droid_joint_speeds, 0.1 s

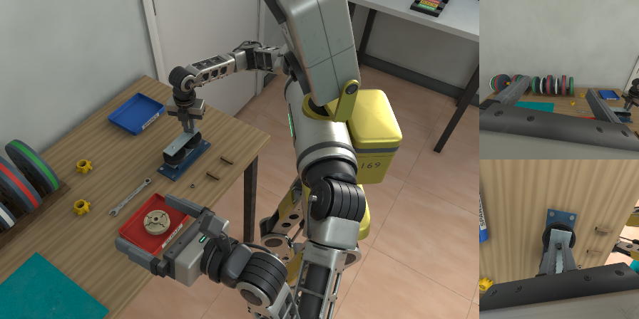R joints 36 54 -39 114 -115 104 147, 388 -277 110, 0 0 -100, -97 23 0, 12. L joints 24 51 38 131 -91 76 -12, 393 307 500, 84 -53 -7, -53 -81 -24, 110. Torso joints 446. Base. Camera 257 646 1069, -2 -63 -77, -100 4 0

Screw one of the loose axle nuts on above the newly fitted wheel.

[0.00, 0.00, -0.01, 0.01, -0.01, 0.00, 0.03, 0.80, 0.00, 0.00, 0.00, 0.00, 0.00, 0.00, 0.00, 0.00, 0.000, 0.000, 0.000, 0.00]
